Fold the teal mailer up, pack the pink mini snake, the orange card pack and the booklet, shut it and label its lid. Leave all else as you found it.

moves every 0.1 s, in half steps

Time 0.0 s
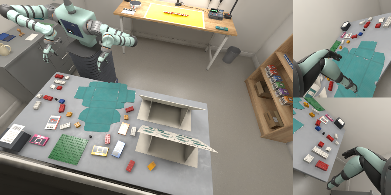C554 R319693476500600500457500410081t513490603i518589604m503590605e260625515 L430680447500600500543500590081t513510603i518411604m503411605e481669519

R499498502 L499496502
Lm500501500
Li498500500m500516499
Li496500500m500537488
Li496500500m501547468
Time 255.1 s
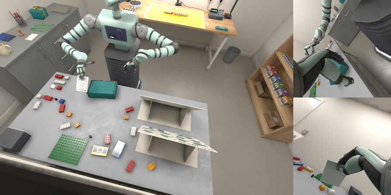C554 R397685421526553420492418443000t513535604i518542605m504546605e332684519 L480698456497599486598500478056t513495604i518426605m503426605e567659488

hold
hold
hold
hold
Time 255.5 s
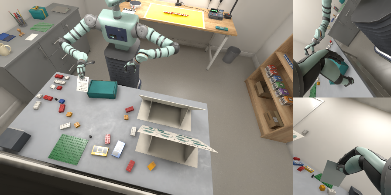C554 R397685421526553420492418443000t513535604i518542605m504546605e332684519 L480698456497599486598500478056t513495604i518426605m503426605e567659488

hold
R526502522 L475494476502488499500t500495500i500505500m500505500
R552508542 L448492445506476500500t500489500i500510500m500511500
R557512543 L438492436508472500500t500488500i500512500m500512500
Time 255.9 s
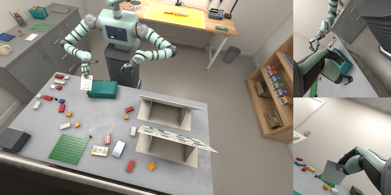C554 R405687427526553420492418443000t513535604i518542605m504546605e334688519 L473698448498599490599500489043t513489605i517433605m503433605e562662482

R553512536500498500500e525530493 L438492436506470500500t500489500i500512500m500512500
R549512531e526524489 L438490438504470501500t500490500i500512500m500511500
R546512525e529526490 L440490437504470501500t500491500i500506500m500505500
R544514519e531528492 L440490437506470500500t500497500i500505500m500505500
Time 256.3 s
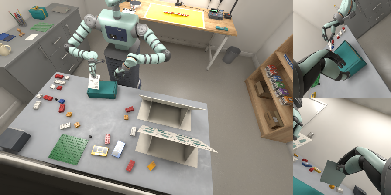C554 R415690433527553420492418443000t513535604i518542605m504546605e340694518 L460696434500600495599500512020t513477605i517445606m503444605e549664470

R539514515e529524492 L438490438507470502500t500497500
R523508508e517514494 L438492436504470501500t500495498i500506498m500503499
Re505502497 L443492440504472501500t500499500i500501500m500501500
L466494465502482501500t500499500i500499500
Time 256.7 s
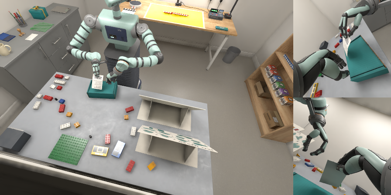C554 R420692434527553420492418443000t513535604i518542605m504546605e344698517 L447695421500600501595499532014t513475604i517448605m504447605e534664461

L489494490
hold
hold
L501498502
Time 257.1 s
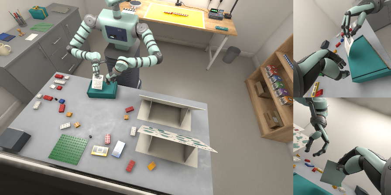C554 R420692434527553420492418443000t513535604i518542605m504546605e344698517 L447695420500600500594500533016t513475604i517446605m503447605e532664461

hold
R498506499500494500500
R492520494500484500500
R490528494500480500500
